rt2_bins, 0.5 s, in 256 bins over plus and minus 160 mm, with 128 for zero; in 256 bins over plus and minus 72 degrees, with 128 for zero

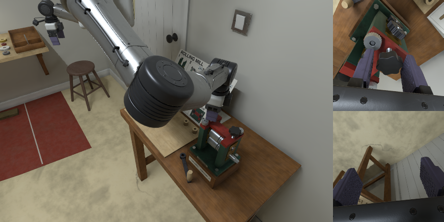R 391 -399 288, 0 0 -100, 0 -100 0, 94. L -349 316 273, 0 0 -100, -50 -87 0, 46. Base. Camera -116 827 767, -9 -73 -67, -99 11 0

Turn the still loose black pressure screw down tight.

0 128 128 128 128 128 128 0 128 128 128 128 128 132 254 128 128 128
